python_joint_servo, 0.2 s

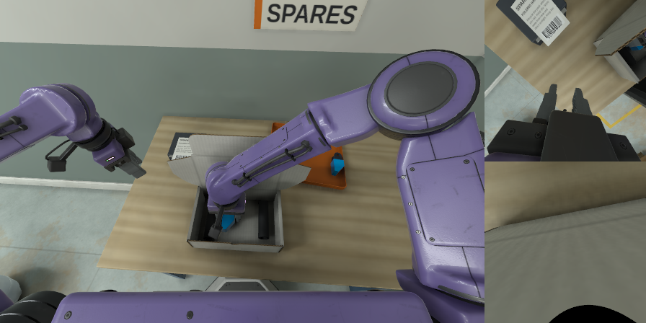R joints 122 -2 53 113 -52 -54 112, 333 40 21, 0 0 -100, -6 -100 0, 45. L joints 125 81 67 128 -43 -104 21, 406 276 181, 9 -15 -98, -85 -53 0, 30. Torso joints 696. Base. Head 0 54. Camera 123 0 602, 58 0 -81, 0 -100 0
right.servo_j([2.132, -0.032, 0.928, 1.967, -0.912, -0.946, 1.951])
right.gripper.move(0.045)
left.servo_j([2.181, 1.408, 1.176, 2.227, -0.758, -1.823, 0.369])
left.gripper.move(0.030)
torso.move(0.696)
base.move(0.000, 0.000, 0.000)
head.move(-0.001, 0.950)

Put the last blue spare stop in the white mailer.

right.servo_j([2.188, 0.008, 0.973, 1.988, -0.833, -1.003, 1.932])
left.servo_j([2.181, 1.409, 1.176, 2.228, -0.758, -1.823, 0.370])
